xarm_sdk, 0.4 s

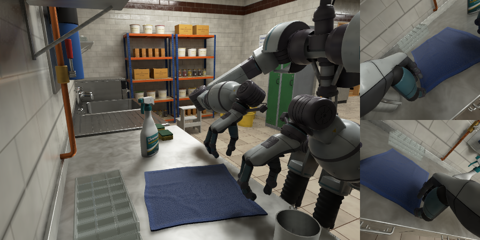R 464 -39 70, 1 0 -100, 98 -20 1, 32, tips 22 32 153, 30 84 154, 6 84 154. L 511 224 67, 0 0 -100, -98 19 0, 32, tips 21 -32 153, 30 -84 155, 6 -84 154. Camera 924 668 425, -36 -90 -26, -93 38 -2
right.set_servo_cartesian([463.8, -38.7, 70.2, 179.6, -0.1, 78.4])
right.set_gripper_position(227)
right.move_thumb(21.5, 31.7, 152.8)
right.move_index(29.7, 83.7, 154.1)
right.move_middle(6.0, 84.0, 154.3)
left.set_servo_cartesian([510.8, 224.5, 67.4, -180.0, 0.0, -101.1])
left.set_gripper_position(229)
left.move_thumb(21.3, -31.7, 152.9)
left.move_index(29.6, -84.2, 154.6)
left.move_middle(6.1, -84.1, 154.2)

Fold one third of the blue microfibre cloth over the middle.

right.set_servo_cartesian([462.0, -39.0, 34.0, 179.6, -0.1, 78.5])
right.move_thumb(21.6, 31.8, 153.0)
right.move_index(29.6, 83.8, 154.1)
right.move_middle(5.9, 83.3, 154.0)
left.set_servo_cartesian([513.4, 225.2, 32.2, -180.1, 0.0, -101.1])
left.set_gripper_position(234)
left.move_thumb(21.5, -31.8, 152.8)
left.move_index(29.6, -84.4, 154.7)
left.move_middle(6.0, -84.3, 154.3)
